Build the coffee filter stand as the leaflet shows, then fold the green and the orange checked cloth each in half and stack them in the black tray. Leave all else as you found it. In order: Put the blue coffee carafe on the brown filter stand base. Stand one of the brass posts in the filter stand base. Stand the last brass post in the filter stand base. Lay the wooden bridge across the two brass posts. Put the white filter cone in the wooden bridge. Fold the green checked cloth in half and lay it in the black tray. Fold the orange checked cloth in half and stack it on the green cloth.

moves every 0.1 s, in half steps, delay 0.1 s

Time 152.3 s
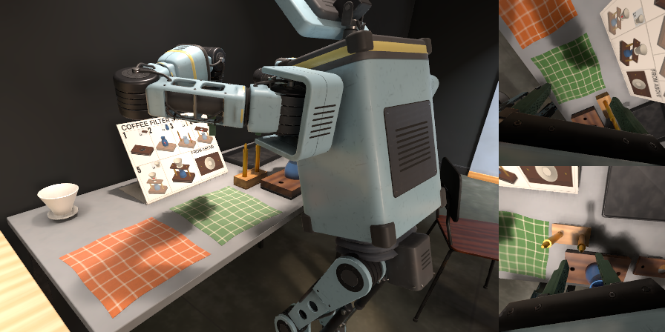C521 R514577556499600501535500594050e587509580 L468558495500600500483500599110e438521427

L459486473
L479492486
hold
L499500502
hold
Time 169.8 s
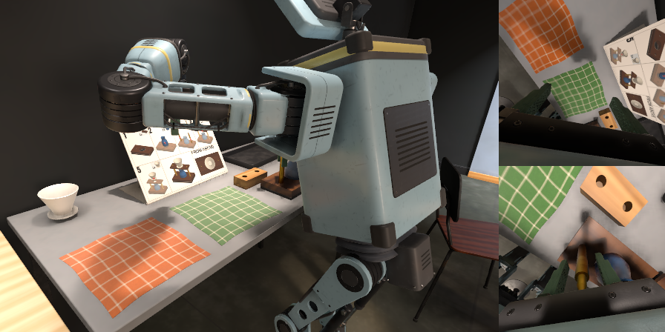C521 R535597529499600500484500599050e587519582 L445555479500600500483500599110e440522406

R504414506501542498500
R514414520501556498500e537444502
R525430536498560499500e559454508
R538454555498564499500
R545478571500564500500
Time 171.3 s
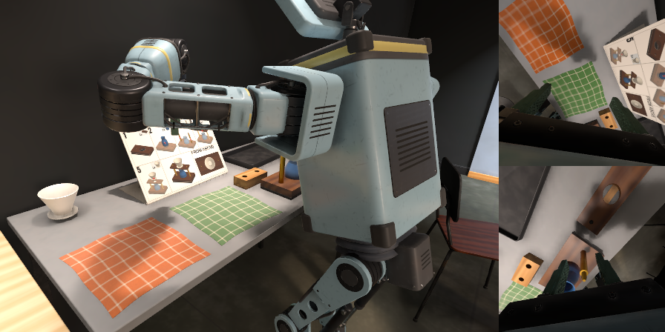C521 R570582582500600500600500508050e644514583 L445555479500600500483500599110e440522405

R545568571500560500500
R546570569500560500500
R545568566501558498500
R541564565503556499500
R533552552502546501500
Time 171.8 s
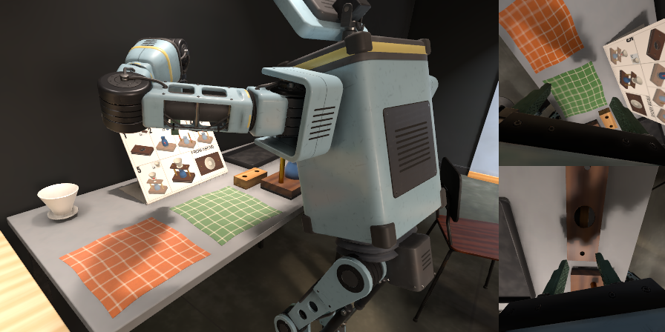C521 R582601600501600499588499453050e652522581 L445555479500600500483500599110e439522406

R525538538500534500500
R514522522500520500500
R506508508
hold
hold
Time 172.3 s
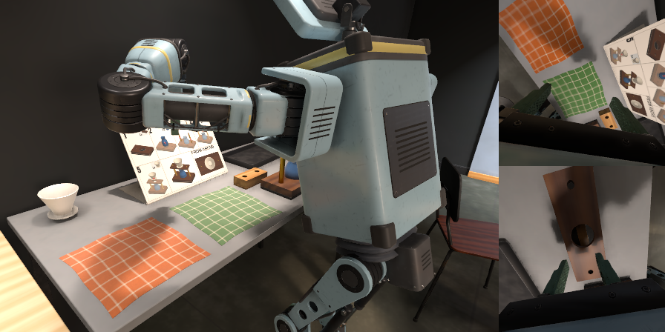C521 R587608607500600499576499435050e653525580 L445555479500600500483500599110e439522406

R498500499500500500540
R500500500500500500540
R500500500500500500540
R500500500500500500540
hold
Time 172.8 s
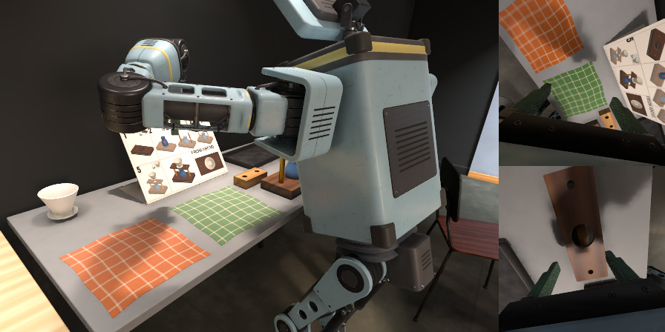C521 R587608607500600499576499435092e653525580 L445555479500600500483500599110e439522406

hold
hold
R507508505
R517520512502500501500e505500498
R529536519
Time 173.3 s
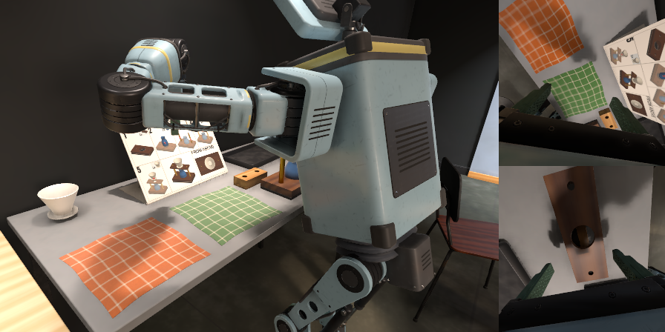C521 R588609608500600500576499435110e653525580 L445555479500600500483500599110e439522406

R536546523
R529556519
R514560509
R501552503
R500540500
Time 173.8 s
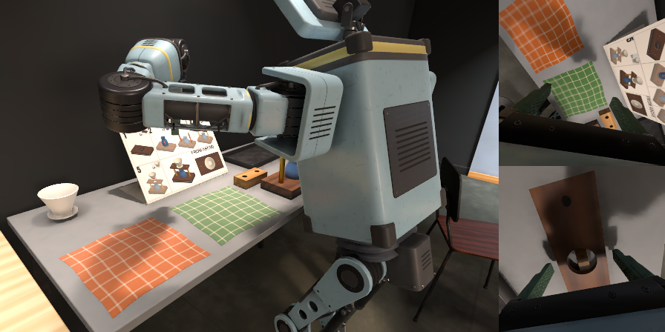C521 R594623612500600500576500435110e653529580 L445555479500600500483500599110e439522406

R500522500
R500510500
R500502500502502501500
hold
R502498501500500500500
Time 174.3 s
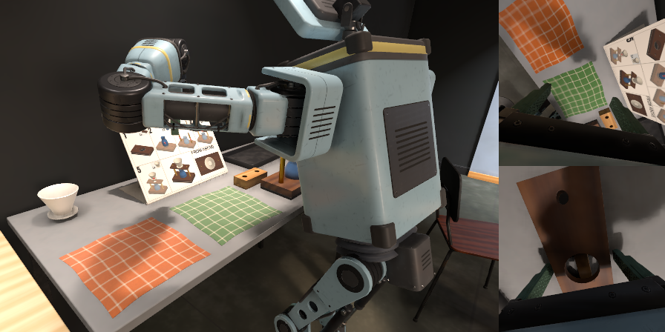C521 R594628612500600501575501434110e651531581 L445555479500600500483500599110e439522406

hold
R500500500
R500500500500500500460
R500500500500500500460
R500500500500500500460
R500500500500500500460
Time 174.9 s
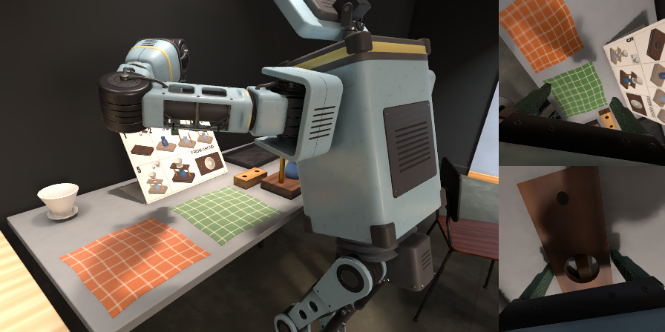C521 R594627612500600500576500435096e652531581 L445555479500600500483500599110e439522406

R500500500500500500490
R498484499500500500490
R499464497500500500490
R494436494e515476493
R487416489
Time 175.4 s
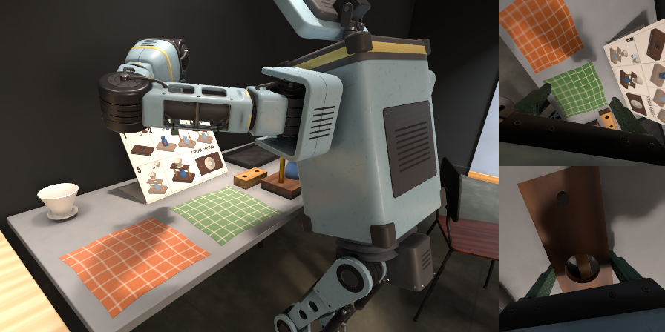C521 R594624612500600501576501435089e653530580 L445555479500600500483500599110e439522406

R480404485
R477406479
R473400480
R474400478
R467406472e493468502
